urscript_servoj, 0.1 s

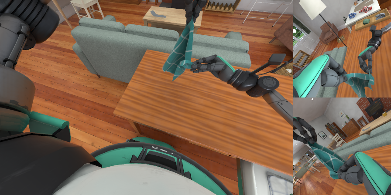R joints 23 58 -31 112 130 -27 11, 474 -83 982, -15 98 -14, 99 15 0, 0, tips 13 42 125, 20 50 126, 4 51 126, -13 47 122, -28 49 109. L joints 102 31 -71 91 95 -70 2, 522 -19 1122, 0 -8 -100, -50 86 -7, 0, tips 14 -40 125, 21 -51 126, 4 -51 126, -13 -47 121, -27 -49 110. Torso joints 242. Base. Head 15 54. Camera 123 19 1276, 46 15 -87, 26 -97 -3
servoj([0.4025, 1.0079, -0.5441, 1.9602, 2.2695, -0.4729, 0.1835]) # right
rq_move(255) # right
set_thumb([0.013, 0.042, 0.125]) # right
set_index([0.020, 0.050, 0.126]) # right
set_middle([0.004, 0.051, 0.126]) # right
set_ring([-0.013, 0.047, 0.122]) # right
set_little([-0.028, 0.049, 0.109]) # right
servoj([1.7769, 0.5453, -1.2479, 1.5911, 1.6628, -1.2169, 0.0396]) # left
rq_move(255) # left
set_thumb([0.014, -0.040, 0.125]) # left
set_index([0.021, -0.051, 0.126]) # left
set_middle([0.004, -0.051, 0.126]) # left
set_ring([-0.013, -0.047, 0.121]) # left
set_little([-0.027, -0.049, 0.110]) # left
set_torso([0.242])
set_base([0.000, 0.000, 0.0000])
set_head([0.2627, 0.9423])

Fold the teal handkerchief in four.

servoj([0.4012, 1.0054, -0.5435, 1.9574, 2.2696, -0.4745, 0.1807]) # right
set_thumb([0.017, 0.064, 0.117]) # right
set_index([0.020, 0.038, 0.120]) # right
set_middle([0.005, 0.043, 0.123]) # right
set_ring([-0.013, 0.048, 0.122]) # right
set_little([-0.028, 0.050, 0.109]) # right
set_thumb([0.017, -0.063, 0.117]) # left
set_index([0.020, -0.039, 0.121]) # left
set_middle([0.005, -0.046, 0.123]) # left
set_ring([-0.013, -0.048, 0.121]) # left
set_base([0.000, 0.000, -0.0001])
